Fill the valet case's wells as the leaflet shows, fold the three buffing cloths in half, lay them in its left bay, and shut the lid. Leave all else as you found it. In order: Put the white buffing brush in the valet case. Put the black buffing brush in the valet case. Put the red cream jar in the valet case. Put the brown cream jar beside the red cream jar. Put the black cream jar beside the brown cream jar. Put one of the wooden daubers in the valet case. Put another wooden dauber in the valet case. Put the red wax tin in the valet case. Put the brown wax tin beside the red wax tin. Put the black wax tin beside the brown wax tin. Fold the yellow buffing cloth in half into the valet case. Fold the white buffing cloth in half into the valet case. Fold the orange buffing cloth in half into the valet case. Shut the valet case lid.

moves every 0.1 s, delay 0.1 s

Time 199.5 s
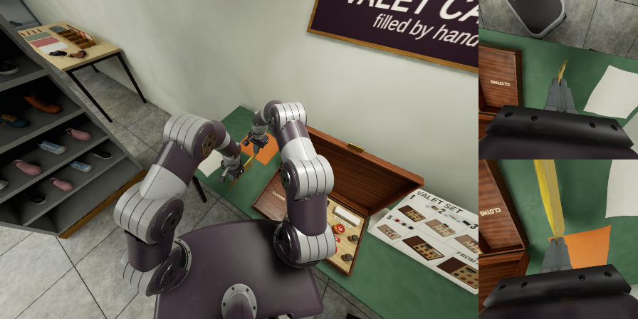C555 R525676387501600499420501560002e534572334 L494676344501600500420501561002e477560308 E492555

B465452500
B467456500
B473463500
B481473500
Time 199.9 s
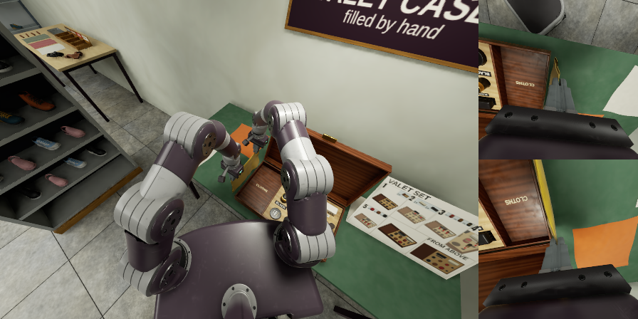C555 R523676388500600499420500560002e531573336 L492676346500600500420500561002e473561310 E492555

B490486500
hold
hold
hold
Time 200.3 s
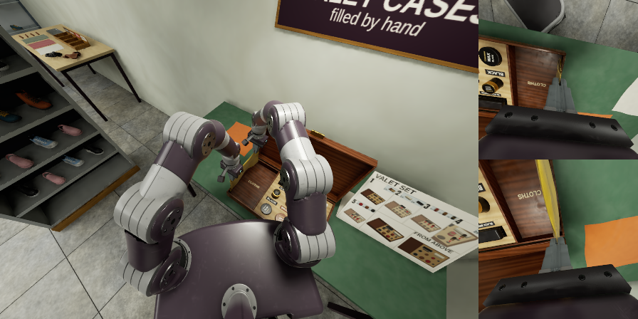C555 R522675389500600500420500560002e530573337 L491676346500600501420500560002e472561311 E492555

hold
hold
hold
hold
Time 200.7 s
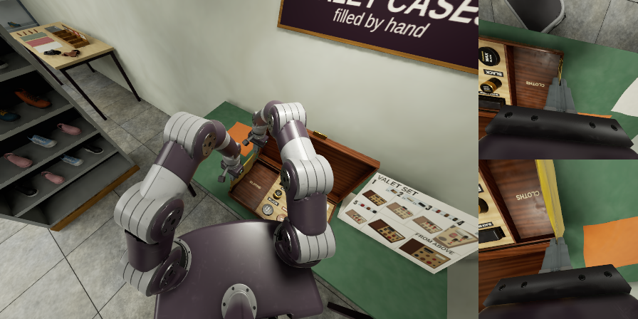C555 R524676388500600499420500560002e532572336 L493676345500600500420500561002e475561309 E492555

hold
hold
hold
hold
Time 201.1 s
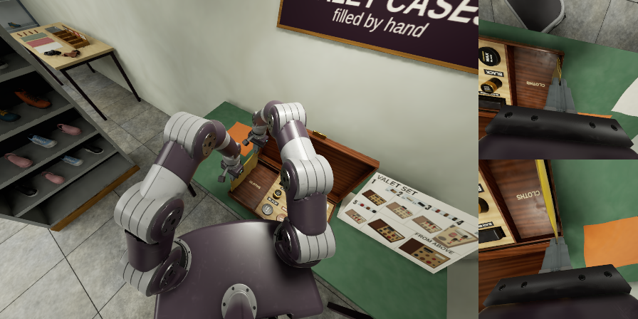C555 R524676388500600499420501560002e532573336 L493676346500600500420500561002e475561310 E492555

hold
hold
hold
hold
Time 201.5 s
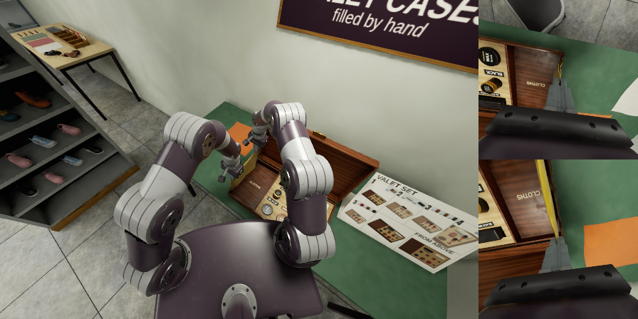C555 R524676388500600499420500560002e532573336 L493676346500600500420500561002e475561310 E492555

hold
hold
hold
hold
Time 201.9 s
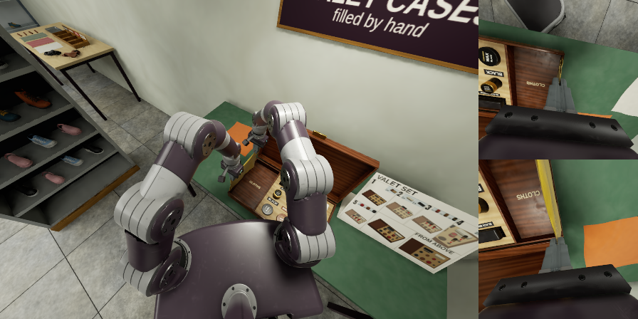C555 R524676388500600499420500560002e532573336 L493676346500600500420500561002e475561310 E492555

hold
hold
hold
hold
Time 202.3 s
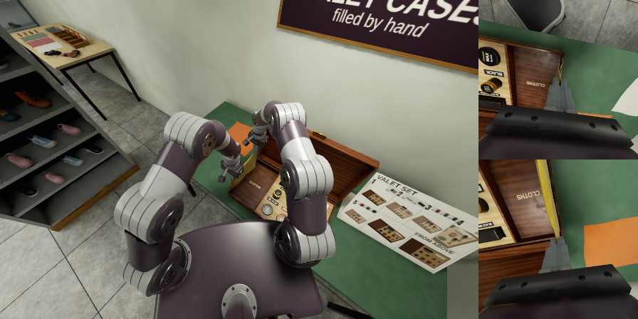C555 R524676388500600499420500560002e532573336 L493676346500600500420500561002e475561310 E492555

hold
hold
hold
hold
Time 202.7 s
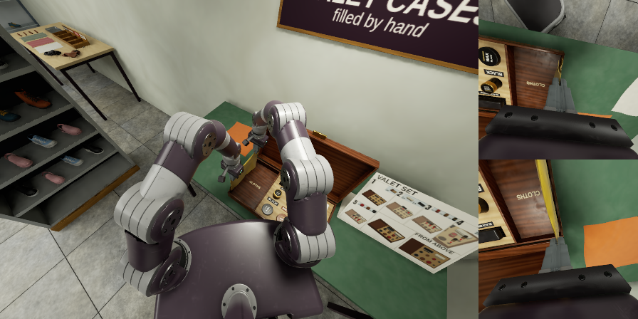C555 R524676388500600499420500560002e532573336 L493676346500600500420500561002e475561310 E492555

hold
hold
hold
hold
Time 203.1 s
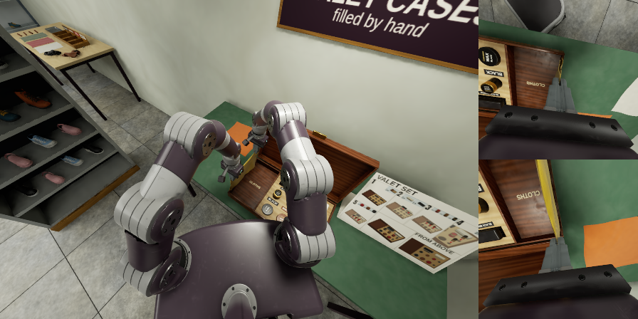C555 R524676388500600499420500560002e532573336 L493676346500600500420500561002e475561310 E492555

hold
hold
hold
hold
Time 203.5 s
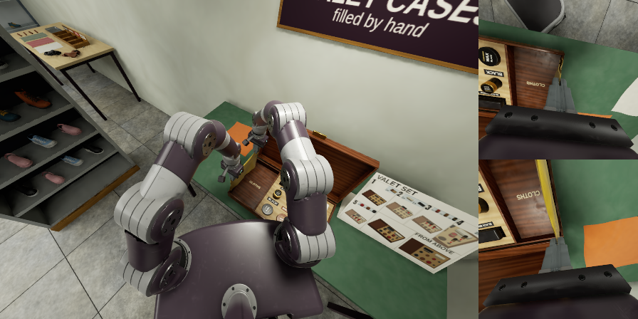C555 R524676388500600499420500560002e532573336 L493676346500600500420500561002e475561310 E492555

hold
R503500498 L503501498
R507502496 L506503497
R508504496 L507504497
R507504497501500500500 L506505497
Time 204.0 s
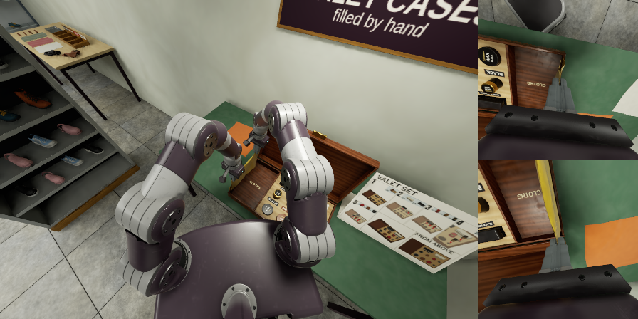C555 R525676387500600499420500560002e533572336 L494677345500600500420500560002e476561310 E492555

R504506498 L503507498
R502508498 L501508498
R501509498 L500508499
R500509499 L500509499
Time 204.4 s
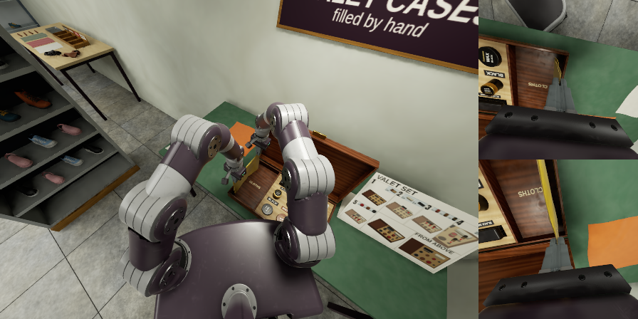C555 R527679387500600500420500560002e534574336 L496680345500600500420500561002e477564311 E492555

R499509499 L499509499
R499509499 L499509499
R499509499 L499509499
R500509499 L500509498
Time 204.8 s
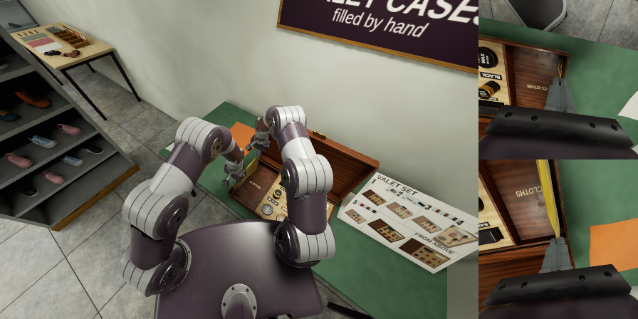C555 R527684387500600500420500560002e534577337 L496684345500600500420500561002e478567312 E492555

R501507498501500501500 L502507497501500501500
R504505496502500502500 L504505496502500502500
R506503495503500503500 L505503495502500503500
R507503494503500503500 L506503494502500503500
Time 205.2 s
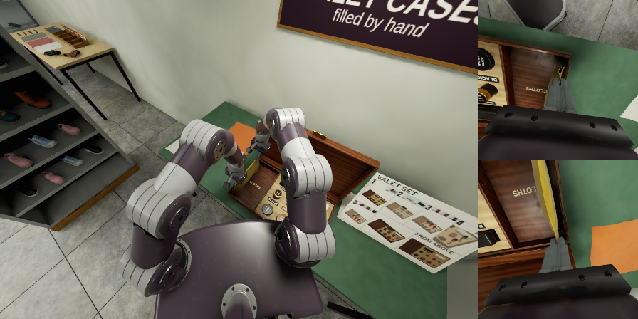C555 R528687386499600501420498560002e534578338 L497687344499600501420498561002e480569313 E492555

R507502493502500503500 L507503493503500503500
R507503493502500503500 L507504493503500503500
R508505493502500503500 L508505492502500503500
R509505492503500503500 L509506492502500503500
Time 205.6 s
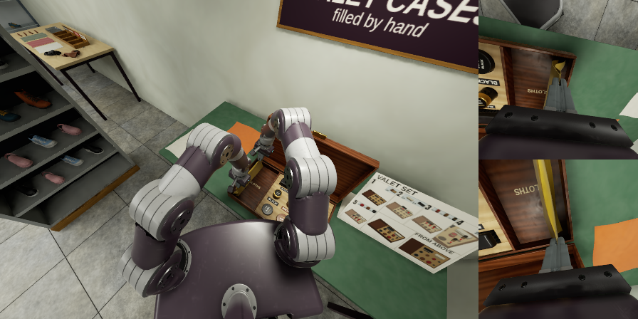C555 R531689384494600504421493560002e538577337 L500689342494600505421492560002e484570311 E492555

R509506491503500503500 L509506492502500503500
R509507491502500503500 L509506492502500502500
R509508492502500502500 L509508491502500502500
R509508492502500502500 L509509491503500503500
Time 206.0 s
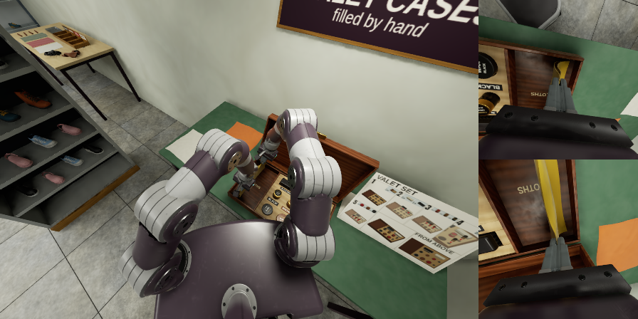C555 R535692381489599508421487560002e542577336 L503692339490599508421487560002e489573309 E492555

R509509492502500503500 L509509492503500503500
R510510491503500503500 L509509492502500503500
R509510492503500503500 L509510492502500503500
R509510492502500503500 L509511491503500502500
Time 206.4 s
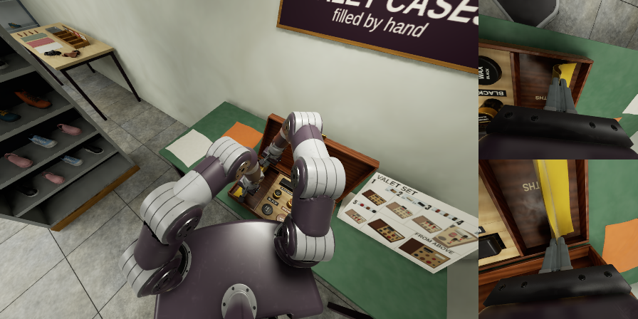C555 R539696378485598511422482559002e546580335 L507696336485598511422482560002e494577306 E492555

R508510492502500502500 L508511492503500502500
R508511492503500502500 L508511493502500503500
R508511494503500503500 L507511493502500503500
R507511494502500503500 L507511493502500502500
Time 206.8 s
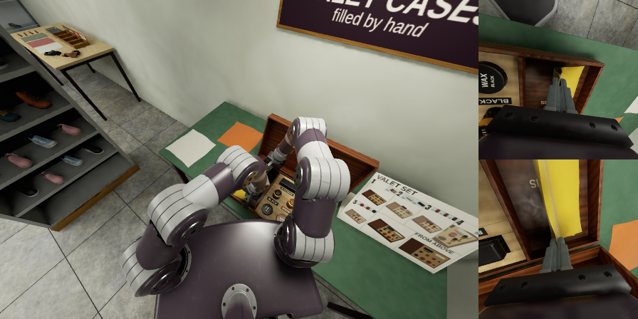C555 R543701375482597514422477559002e550583333 L511701333481597514423476559002e499583304 E492555

R506511494502500503500 L507512493502500502500
R506511494503500503500 L506512494502500503500
R505510494503501503500 L505511495503500503500
R504510495503500502500 L504510495503500503500
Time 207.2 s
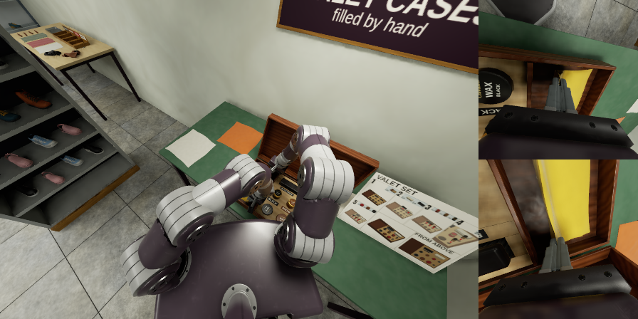C555 R546706373477596517424471558002e553589331 L514706331477596517424472558002e503589301 E492555

R504510496502500502500 L503510495503500503500
R503509497502500503500 L503509496502500502500
R502504498 L502505497
hold
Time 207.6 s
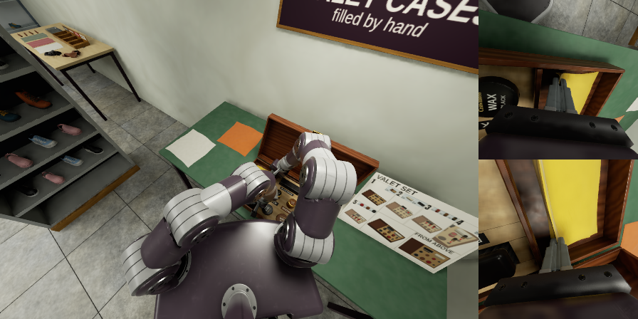C555 R548711371473594520425466557002e556594329 L516711329473594520425466557002e506594299 E492555

R499499499 L499500499
hold
R499499499 L499499499
R501497498 L501497498501500501500
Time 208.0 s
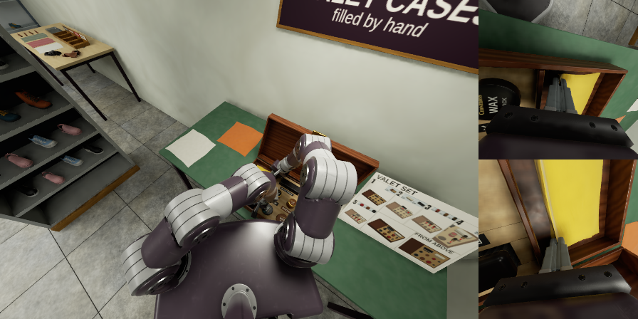C555 R548711371473594521425466557002e556595328 L516712329473594521425466557002e507595299 E492555

R502496497 L502496497
R503496496 L503496496
R503495496 L503496496
R503495497 L502495496
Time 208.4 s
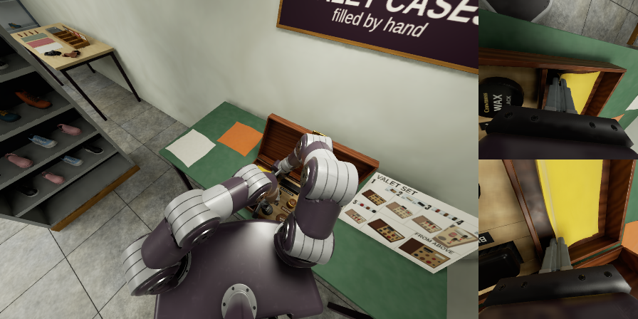C555 R549711370473594521425466557002e557594328 L517711328473594521425465557002e507594298 E492555

R503496497500500500510 L502495497500500500510
R501497498500500500509 L501497498500500500509
hold
hold
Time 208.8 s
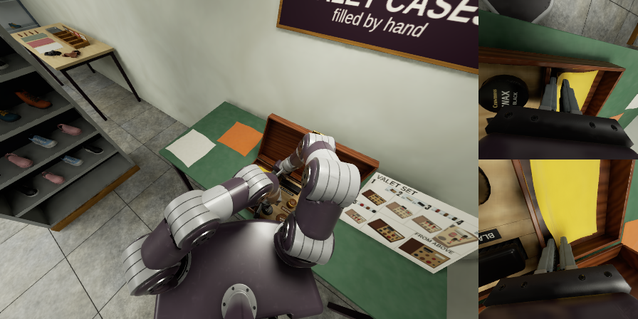C555 R550709370473594521425466557011e558593327 L518709328473594521425465557011e508593297 E492555

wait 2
R500498499
R501495498 L500495498
R502491497 L502491497
R502489496 L503489496
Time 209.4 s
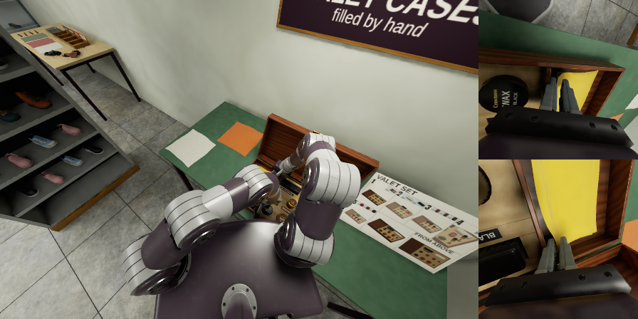C555 R550709369473594521425466557011e558592327 L519709327473594521425465557011e508593297 E492555

R502488496500500500505 L502488496500500500505
R503486496 L503486496
R504484495500500499511 L506484495500500500510
R506481494 L506482494
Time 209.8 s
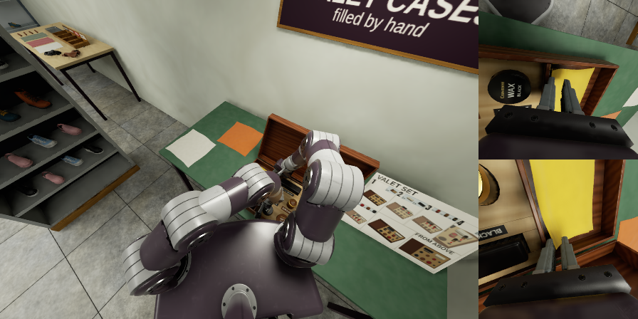C555 R552704368472594521425466557016e559588324 L520704326473594521425465557016e508589295 E492555

R508477492500500499511 L508477493499500499511
R502473496497500496500 L502473496497500496500
R494470502494500492510 L494470502494500492510
R486469508492500490500 L487469508492500490500
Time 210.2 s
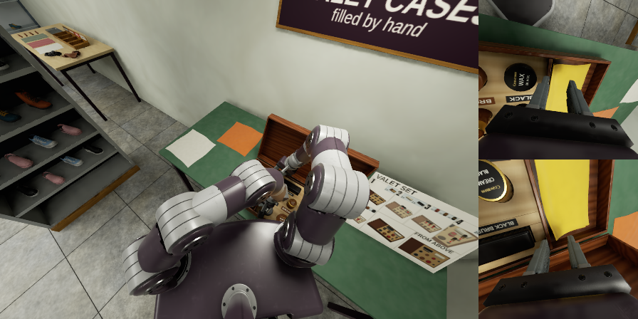C555 R553695367475595520424468557037e557579324 L521695325474595520425467557036e505581295 E492555

R482470511491500489500 L483470511491500489503
R481473512491500490500 L482472513492500490500
R481475513492500491500 L482475513493500491500
R483480511493500491500 L483480511493500492500
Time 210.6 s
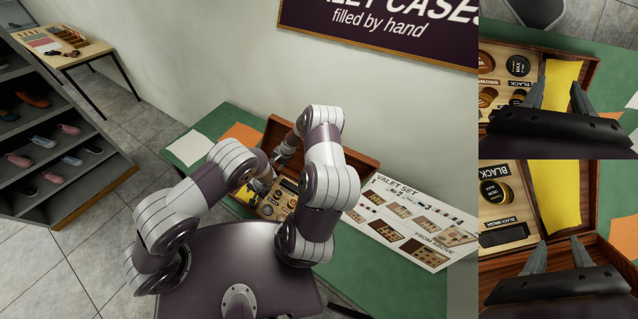C555 R548683371489599508421487560047e550567328 L517683329489599509421486560049e495567298 E492555

R485485509495500492503 L485486509494500492500
R491492505497500495500 L490493505
R496497502 L496497502
hold
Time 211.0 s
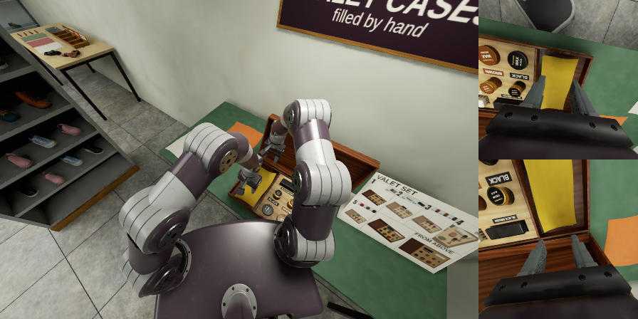C555 R543677375500600500420500560050e543565330 L511677333500600501420500561049e486562302 E492555

hold
L500499499500500500500
L499499499
hold
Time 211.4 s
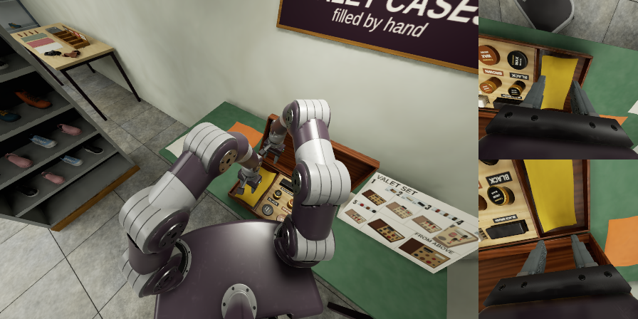C555 R542677375500600500420500560050e542566330 L511677333499600501421499561049e485562302 E492555

hold
hold
hold
B503503500
B509509500
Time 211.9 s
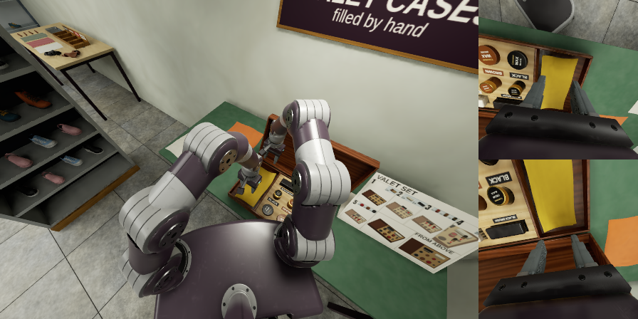C555 R542677375500600500420500560050e542566330 L511677333500600500420499561049e486562302 E492555

B515516500
B521523500
B527529500
B533535500
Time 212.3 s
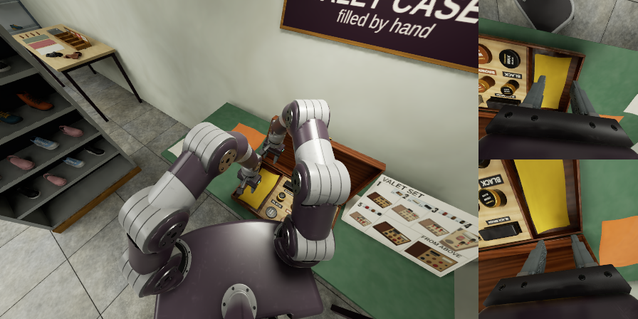C555 R541677376500600500420500560050e541566331 L510676334499600501420499561049e484562303 E492555

B537539500
B541543500
B544547501
B547550501
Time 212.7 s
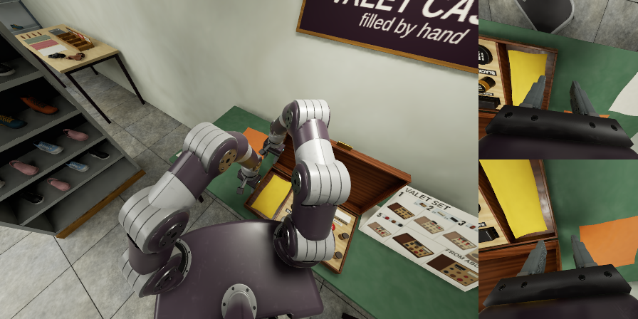C555 R542677376500600500420500560050e542566330 L511677334499600501420499561049e485562303 E492555

B549551500
B549552500
B549552500
B548551500
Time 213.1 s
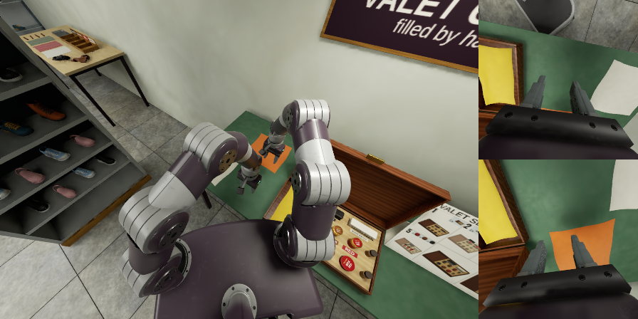C555 R542677376500600500420500560050e542566330 L511677333500600500420499561049e486562302 E492555

B547549500
B544547501
B540543501
B536539500
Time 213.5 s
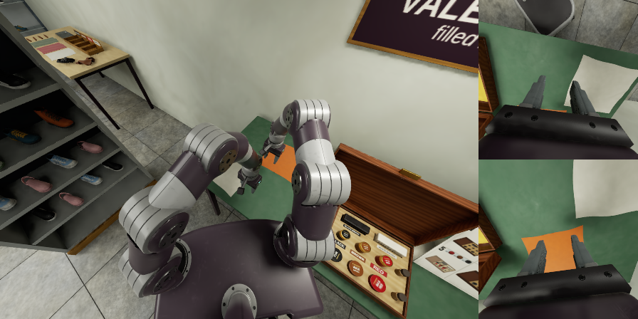C555 R543677375500600500420500560050e543566330 L511677333500600500421499561049e486562302 E492555

B532534500
B527528500
B520521500
B514515500
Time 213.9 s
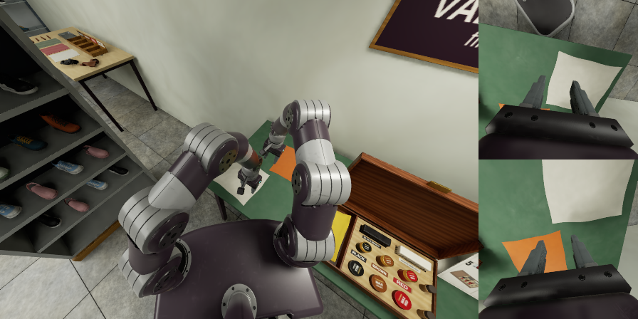C555 R543677375501600500420500560050e543565329 L512677333500600500421500561049e487562301 E492555

B508509500
hold
hold
hold
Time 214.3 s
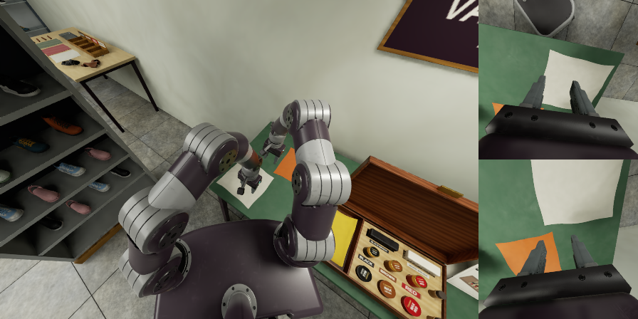C555 R543677375500600500420500560050e543565329 L511677333500600500421500561049e486562301 E492555

hold
hold
hold
hold
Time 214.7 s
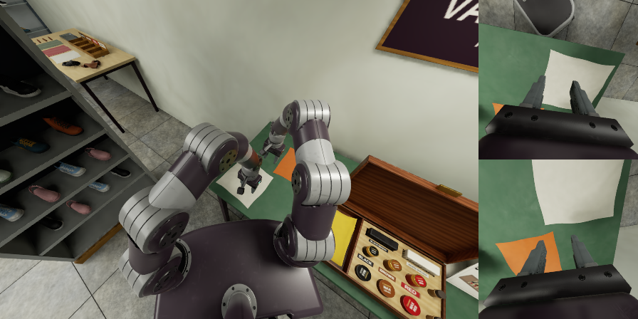C555 R542677376500600500420500560050e542566330 L511677333499600500420499561049e485562302 E492555

hold
R497503500 L496503501
R493509503 L492509504
R489515506500501500500 L488515507500501500500
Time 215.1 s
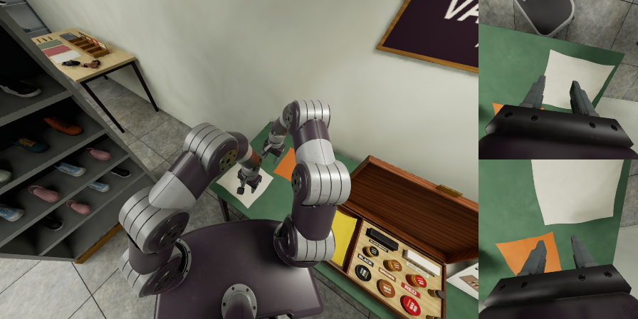C555 R542677376500600500420500560050e542566331 L510677334499600501420499561049e485562303 E492555

R486519508500502500500 L484519509
R483524510 L480525511500502500500
R480528512501502500500 L478529513
R479530512501502500500 L476530515501502500500
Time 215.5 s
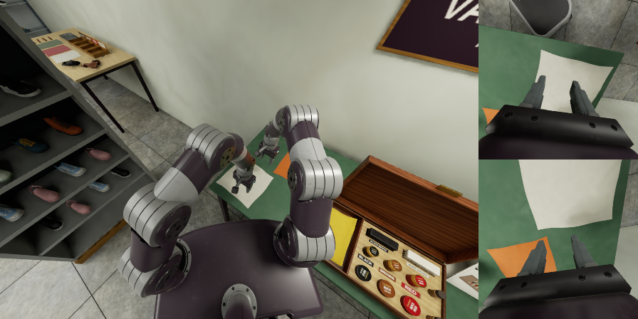C555 R537686379500600500421501562050e539574335 L504685338499600500422500562049e484568308 E492555

R479531512501502501500 L476531514501502500500
R481532511500502501500 L478532513500502500500
R484532509500502500500 L481532512
R490529506501501500500 L487530507501501500500
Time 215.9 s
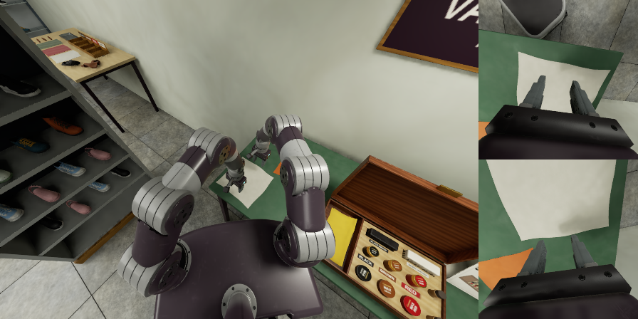C555 R529699384500600499423500564050e534587341 L495699344500600499423500564049e481579317 E492555

R495526502 L494527503
R498519500 L498521500
R499514499 L499515499
L500507499
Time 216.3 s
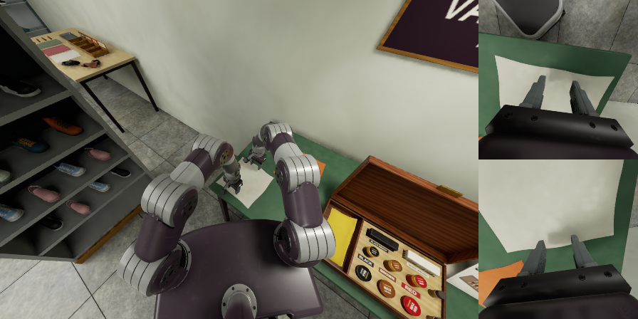C555 R526711386500600500424500565050e532598343 L492711346500600500424500565049e480589321 E492555

R500502499
hold
hold
R499499499 L499500499
R499501499 L499502498
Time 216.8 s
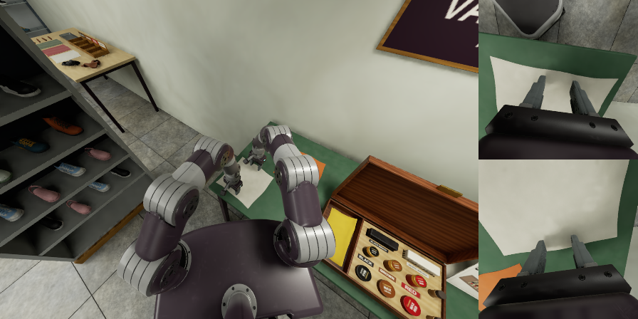C555 R526713386500600500424500565050e532600343 L492713346500600500424500565049e480591321 E492555

R500502498 L500503498
R501503498 L500503498500500499500
R500503498 L500503499
R500502498 L500502499
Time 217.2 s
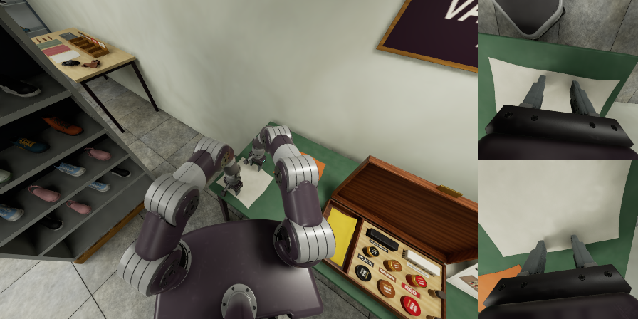C555 R526714386500600500424500565050e532601344 L492714346500600500424500565049e480592321 E492555

hold
hold
hold
R499499499 L499500499
R499501499 L499501499
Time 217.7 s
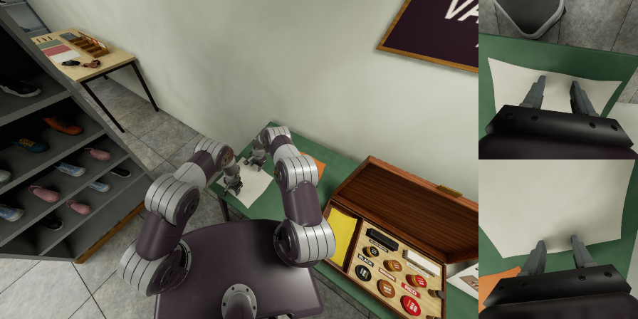C555 R526715386500600500424500565050e532601344 L492715346500600500424500565049e480593322 E492555

R499502499 L499502499
R500502499 L500502499
R500501499 L500502499
R500502499 L500502499
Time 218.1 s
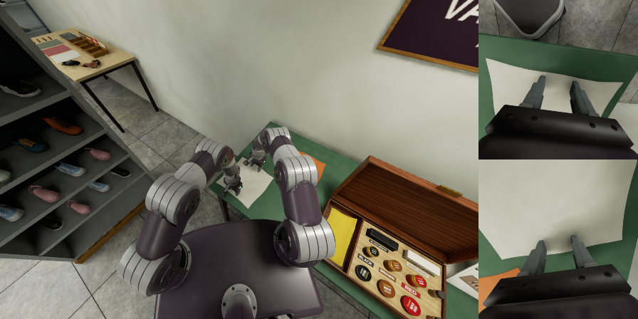C555 R526716386500600500424500565050e532602344 L492716346500600500424500565049e480594322 E492555

R499502499 L499502499
R499502499
R499502499500500500492 L499502499500500500493
hold
